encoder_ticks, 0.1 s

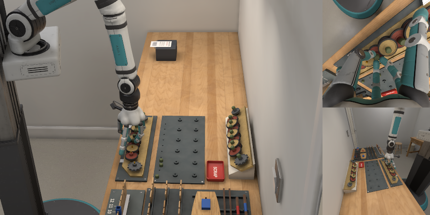R joints 27 52 121 -1 8 -12, 411 -178 59, 0 0 -100, 97 -25 0, 15, tips 0 -16 147, 106 -34 135, 10 13 147, -8 12 147, -101 -32 140. Torso joints 877. Base. Camera 293 -1779 1173, 12 84 -52, 99 -17 -4
2355,2636,3421,2041,2137,1914,15,0,-16,147,106,-34,135,10,13,147,-8,12,147,-101,-32,140,877,0,0,2048

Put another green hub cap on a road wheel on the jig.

2358,2615,3422,2042,2157,1909,27,0,-23,147,109,-35,133,14,19,147,-13,18,147,-106,-34,136,877,0,0,2048
